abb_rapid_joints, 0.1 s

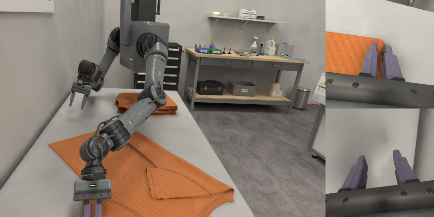R joints 26 4 -63 114 28 -114 142, 389 57 870, 30 5 -95, 93 -24 28, 49. L joints 32 50 -1 42 -16 -53 -114, 516 846 820, 21 64 -74, 94 -33 -2, 14. Torso joints 358. Base. Camera 636 1333 1344, -49 -80 -35, -86 50 8
T_ROB_R: MoveAbsJ [26.4,4.5,-63.4,114.4,28.2,-114.1,141.5], vmax, fine, tool0;
T_ROB_R: g_MoveTo 48.7;
T_ROB_L: MoveAbsJ [32.2,50.4,-1.5,41.5,-16.0,-52.8,-113.9], vmax, fine, tool0;
T_ROB_L: g_MoveTo 14.2;
Set_torso [357.8];
Set_base [0.0,0.0,0.0];

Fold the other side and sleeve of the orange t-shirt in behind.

T_ROB_R: MoveAbsJ [26.4,4.6,-63.4,114.5,28.2,-114.2,141.5], vmax, fine, tool0;
T_ROB_L: MoveAbsJ [32.0,50.5,-1.3,41.5,-16.5,-53.1,-113.9], vmax, fine, tool0;
T_ROB_L: g_MoveTo 7.4;
Set_base [0.0,-0.1,0.0];
